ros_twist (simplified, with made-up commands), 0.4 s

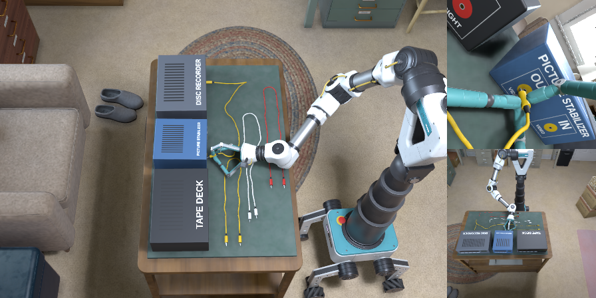R 696 -203 43, 92 -22 -32, -4 -87 48, 6, tips 0 -7 164, 13 6 166, -6 1 165. Base. Camera 778 775 1785, -7 -50 -86, -99 11 2

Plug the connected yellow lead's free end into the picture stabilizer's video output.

twist: {linear: {x: 0.018, y: -0.004, z: -0.012}, angular: {x: 0.00, y: 0.00, z: 0.00}}
gripper: {position: 0.000}
thumb: {thumb_x: 0.000, thumb_y: 0.000, thumb_z: 0.000}
index: {index_x: -0.002, index_y: -0.003, index_z: -0.002}
middle: {middle_x: 0.003, middle_y: 0.003, middle_z: -0.001}
cmd_vel: {linear: {x: 0.000, y: 0.000}, angular: {z: 0.000}}
